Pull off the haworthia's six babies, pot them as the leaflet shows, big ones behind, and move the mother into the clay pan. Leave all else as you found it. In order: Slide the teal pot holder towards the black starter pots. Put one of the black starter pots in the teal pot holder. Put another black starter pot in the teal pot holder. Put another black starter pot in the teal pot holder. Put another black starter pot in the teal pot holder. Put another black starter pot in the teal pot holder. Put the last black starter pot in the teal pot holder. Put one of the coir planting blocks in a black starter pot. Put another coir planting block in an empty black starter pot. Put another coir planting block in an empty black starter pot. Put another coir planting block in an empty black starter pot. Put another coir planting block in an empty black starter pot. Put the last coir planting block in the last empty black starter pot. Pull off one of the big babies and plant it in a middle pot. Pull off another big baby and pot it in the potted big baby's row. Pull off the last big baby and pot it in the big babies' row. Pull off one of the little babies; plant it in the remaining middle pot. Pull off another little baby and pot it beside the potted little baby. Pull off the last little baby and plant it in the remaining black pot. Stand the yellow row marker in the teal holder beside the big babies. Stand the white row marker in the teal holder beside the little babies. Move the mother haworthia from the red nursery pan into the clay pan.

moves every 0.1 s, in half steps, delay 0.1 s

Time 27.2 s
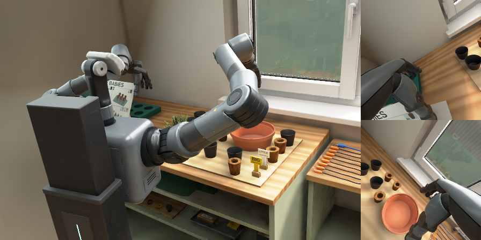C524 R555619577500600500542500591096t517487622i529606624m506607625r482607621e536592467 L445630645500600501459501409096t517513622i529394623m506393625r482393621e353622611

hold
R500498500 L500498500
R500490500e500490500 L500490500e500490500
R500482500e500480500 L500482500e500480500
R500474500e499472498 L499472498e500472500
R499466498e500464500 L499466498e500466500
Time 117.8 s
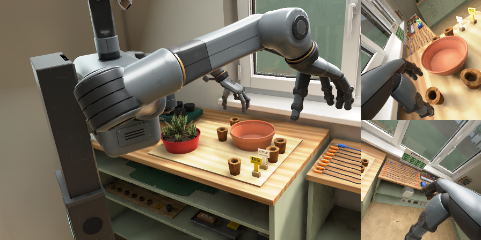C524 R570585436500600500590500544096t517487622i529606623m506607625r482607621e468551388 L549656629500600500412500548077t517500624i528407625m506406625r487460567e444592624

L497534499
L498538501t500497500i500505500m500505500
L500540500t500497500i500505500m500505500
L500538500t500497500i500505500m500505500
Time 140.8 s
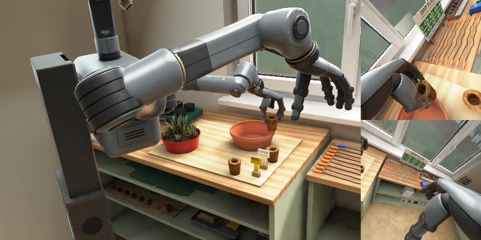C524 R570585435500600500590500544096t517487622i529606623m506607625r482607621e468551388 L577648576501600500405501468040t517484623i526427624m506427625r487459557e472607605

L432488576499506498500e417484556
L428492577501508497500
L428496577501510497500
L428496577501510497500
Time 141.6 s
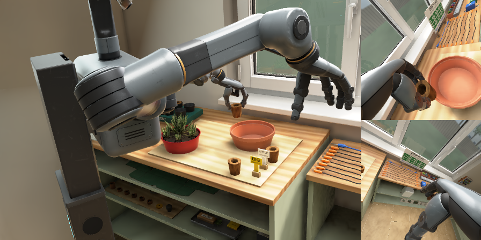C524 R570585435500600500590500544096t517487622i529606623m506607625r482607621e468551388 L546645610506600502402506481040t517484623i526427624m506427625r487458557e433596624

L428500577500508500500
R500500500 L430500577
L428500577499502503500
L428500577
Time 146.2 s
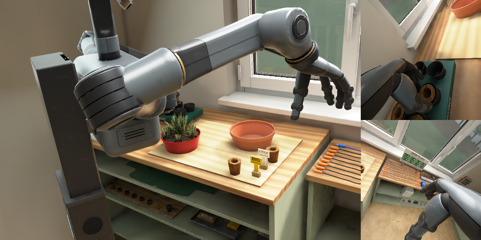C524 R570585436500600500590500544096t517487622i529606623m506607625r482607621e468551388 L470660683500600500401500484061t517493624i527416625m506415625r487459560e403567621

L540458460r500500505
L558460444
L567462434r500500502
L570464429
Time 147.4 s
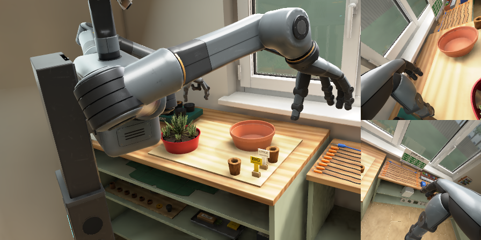C524 R570585435500600500590500544096t517487622i529606623m506607625r482607621e468551388 L509643634499600497401499486078t517501624i528406625m506406625r487460566e403561620

L546506406
L545510404
L543512404
L540512403500498500500
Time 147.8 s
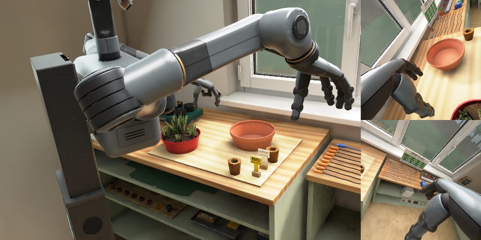C524 R570585435500600500590500544096t517487622i529606623m506607625r482607621e468552388 L518645616500600497401499486078t517501624i528406625m506406625r487460566e407569623

L538514402500496500500
L538512402502496499500
L535512401502496499500
L533512399502496499500
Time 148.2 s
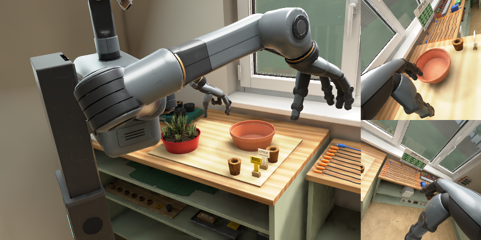C524 R570585436500600500590500544096t517487622i529606623m506607625r482607621e468552388 L528648591500600498402499482078t517501624i528406625m506406625r487460566e420593624

L531512400502496499500
L527512399504498499500
L522510397502498499500e580558468
L517508396502496499500e579550464
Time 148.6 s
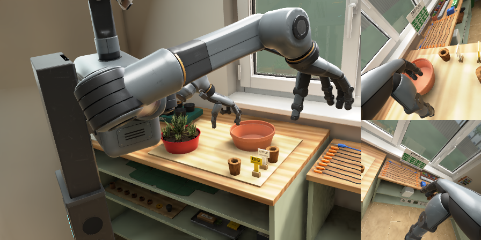C524 R570585436500600500590500544096t517487622i529606623m506607625r482607621e468552388 L533650572500600499402500480078t517501624i528406625m506406625r487460566e432606621

L510508394e575548459
L504510394e570544455
L499512399
L497512406500500500500
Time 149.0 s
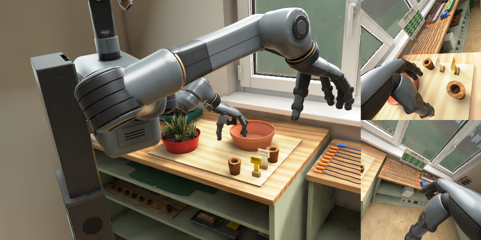C524 R570585435500600500590500544096t517487622i529606623m506607625r482607621e468552388 L535652548501600500402501478078t517501624i528406625m506406625r487460566e449616612

L498518429
L500520454
L499514477
hold
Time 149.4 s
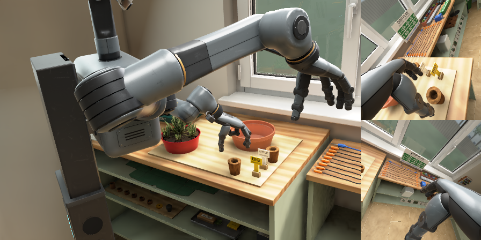C524 R570585435500600500590500544096t517487622i529606623m506607625r482607621e468552388 L535656534500600500402501478078t517501624i528406625m506406625r487460566e458623603

hold
hold
hold
hold
hold
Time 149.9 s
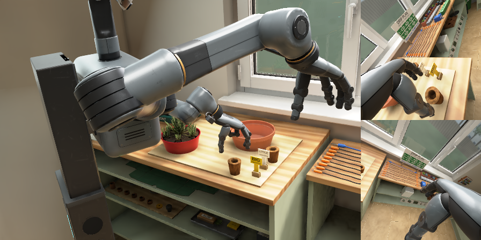C524 R570585435500600500590500544096t517487622i529606623m506607625r482607621e468552388 L535656534500600500402501478078t517501624i528406625m506406625r487460566e458623602

L501500502
hold
hold
hold
L500510500t500495500i500505500m500505500
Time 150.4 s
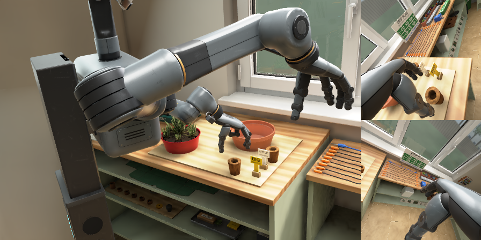C524 R570585436500600500590500544096t517487622i529606623m506607625r482607621e468552388 L535656534500600500402500478078t517501624i528406625m506406625r487460566e458623602

L500522500501498502500
L499532498i500505500m500505500
L501538497t500496500i500505500m500505500e495504497
L502540499t500496500i500505500m500505500e494504500
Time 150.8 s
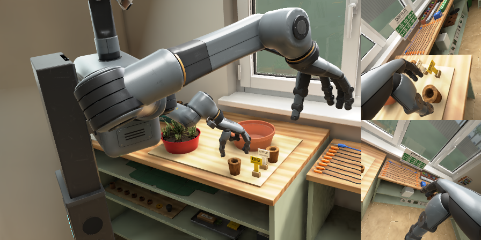C524 R570585435500600500590500544096t517487622i529606623m506607625r482607621e468551388 L535663534499600500403500477067t517496624i527412625m506412625r487460566e457625601

L500538500t500496500i500505500m500505500e491506499
L498530501t500496500i500505500m500505500
L500520500t500496500i500505500m500505500
L500510500t500496500i500505500m500505500
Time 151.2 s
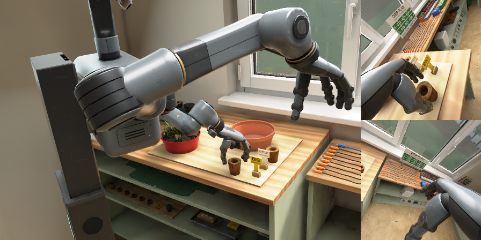C524 R570585436500600500590500544096t517487622i529606623m506607625r482607621e468551388 L535669534500600500403500478057t517492624i527418625m506418625r487460566e456625601

Lt500496500i500505500m500505500
Lt500496500i500505500m500505500
Lt500496500i500505500m500505500
L500500500t500496500i500505500m500505500
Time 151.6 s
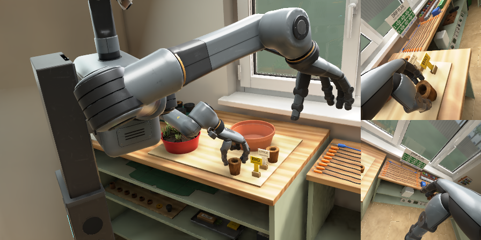C524 R570585435500600500590500544096t517487622i529606623m506607625r482607621e468551388 L535670534500600500403500478046t517487624i526424625m506424625r487460566e456626601

Lt500495500i500505500m500505500
Lt500499500i500501500m500501500
Lt500495499i500502499m500501499
Lt500490499i500503499m500503499r500500497
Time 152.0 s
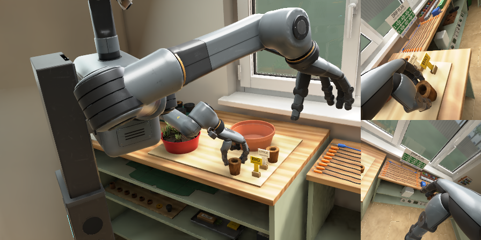C524 R570585435500600500590500544096t517487622i529606623m506607625r482607621e468551388 L535670534500600500403500478043t517487624i526427625m506427625r487460566e456626601

L500496500t501488498i500505499m500505498
L500480500t501489499r500500497
L500462500t501489499i499506499m500506499r500500497
L499448504
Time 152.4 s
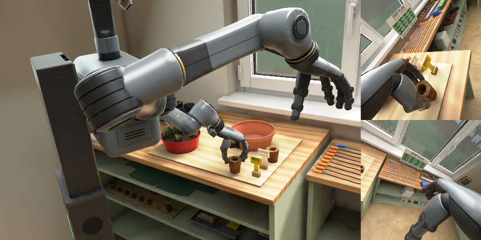C524 R570585435500600500590500544096t517487622i529606623m506607625r482607621e468551388 L535665534500600500403500477041t517484623i526427624m506427624r487460562e456625601

L497444511r500500497
L495458537e488476529
L492476568r500499497e462470546
L487488592e440466555
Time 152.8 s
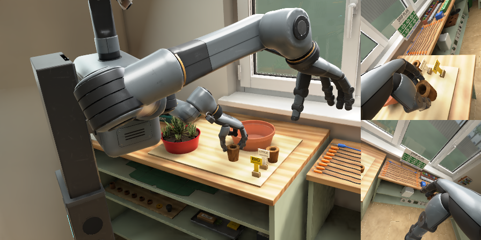C524 R570585435500600500590500544096t517487622i529606623m506607625r482607621e468551388 L535657540500600500403500478041t517485624i526427624m506427625r487460560e456622604

L485494605e425460555
L484498608500498500500r500499498e422454550
L482498607e422450544
L479498605500496500500e424446537
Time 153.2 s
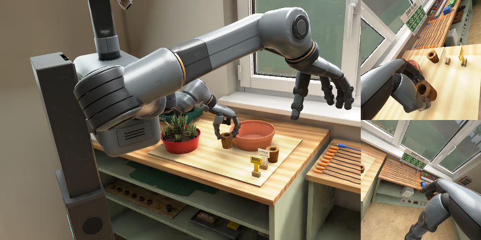C524 R570585436500600500590500544096t517487622i529606623m506607625r482607621e468551388 L531656563500600500403500477041t517485624i526427624m506427625r487458557e441613616

L477496606500494500500
L475494607500494500500
L473494605500492500500
L473494605500490500500
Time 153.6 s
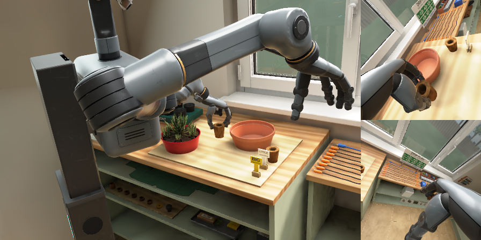C524 R570585436500600500590500544096t517487622i529606623m506607625r482607621e468551388 L526654586500600500404500473041t517485624i526427624m506427625r487458556e424601623

L473494605499490498500
L471494606499492498500e453422503
L470494604500492500500
L471492606500492500500
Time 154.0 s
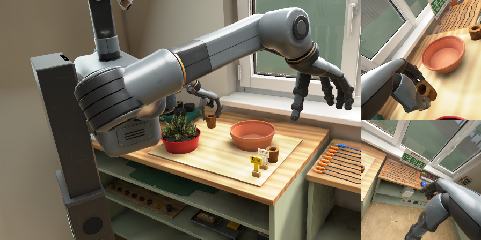C524 R570585436500600500590500544096t517487622i529606623m506607625r482607621e468552388 L520653610500600499406500467041t517485624i526427624m506427625r487458556e412585624

L470492604500494500500
L468492605
L468494605500498500500
L468494605
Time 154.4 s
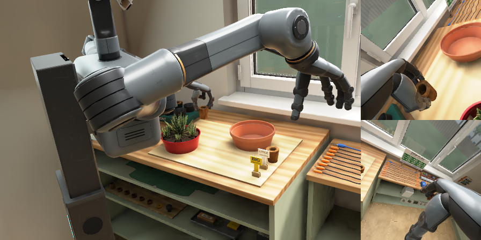C524 R570585435500600500590500544096t517487622i529606623m506607625r482607621e468552388 L513652633500600499407500464041t517485624i526427624m506427625r487458556e406572623

L470494604
L471494606503500501500
L470494604
L470494604
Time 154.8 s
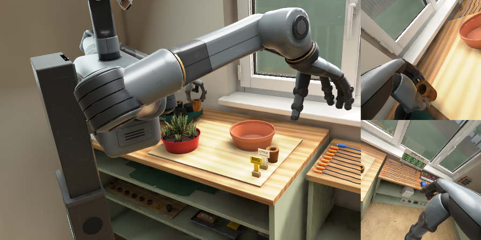C524 R570585436500600500590500544096t517487622i529606623m506607625r482607621e468552388 L506651656500600500407500464041t517485624i526427624m506427625r487458556e405566622

L472494603
L473498601
L475502594502498499500
L481512571
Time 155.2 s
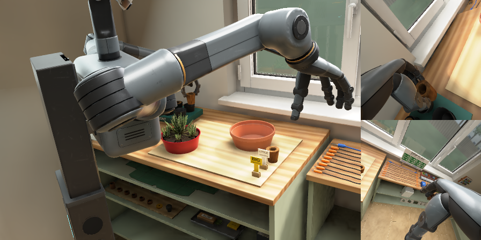C524 R570585436500600500590500544096t517487622i529606623m506607625r482607621e468552388 L500650679500600500407500463041t517485624i526427624m506427625r487458556e407570623

L488516548
L495510523
hold
L500500500
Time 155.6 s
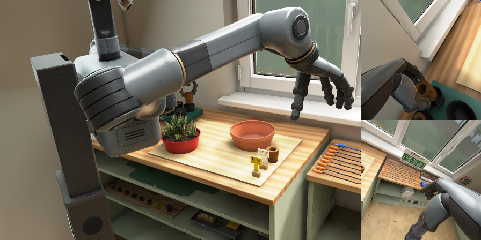C524 R570585436500600500590500544096t517487622i529606623m506607625r482607621e468552388 L498653688500600500407500462041t517485624i526427624m506427625r487458556e411576624

hold
hold
L499512503
L497522503
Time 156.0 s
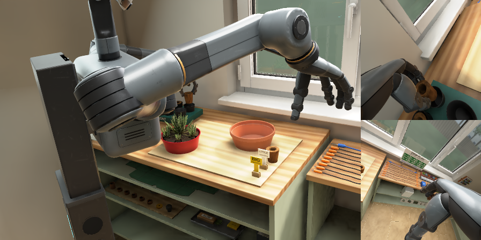C524 R570585436500600500590500544096t517487622i529606623m506607625r482607621e468552388 L497653688500600501407500462041t517485624i526427624m506427625r487458556e411577624

L499530503
L499532504
L499534503
L498532501
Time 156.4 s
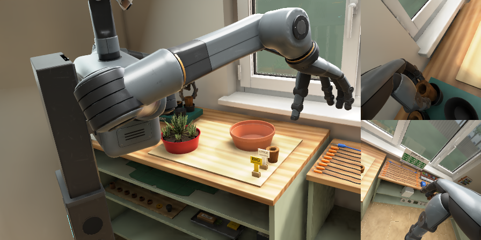C524 R570585436500600500590500544096t517487622i529606623m506607625r482607621e468552388 L497660689500600500407500462041t517485624i526427624m506427625r487458556e412580625

L500526500e506510500
L500516500500500500500e509506503
L502508499
hold
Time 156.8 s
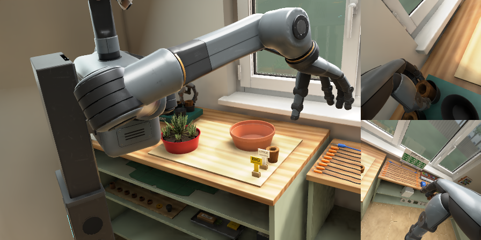C524 R570585436500600500590500544096t517487622i529606623m506607625r482607621e468551388 L497665689500600500407500462041t517485624i526427624m506427625r487458556e414583625

hold
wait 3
L497500499
hold
hold
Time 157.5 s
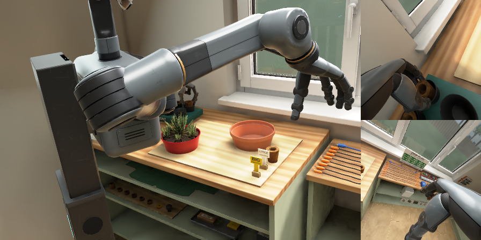C524 R570585436500600500590500544096t517487622i529606623m506607625r482607621e468551388 L497665689500600500407500463041t517485624i526427624m506427625r487458556e414583625

hold
Lt501494500i500503500m500503499
L500502500t500499500i500501500m500501500
Lt500501500i500499500m500499500
Lt500501500i500498500m500498500
Lt500502500i500497500m500497500
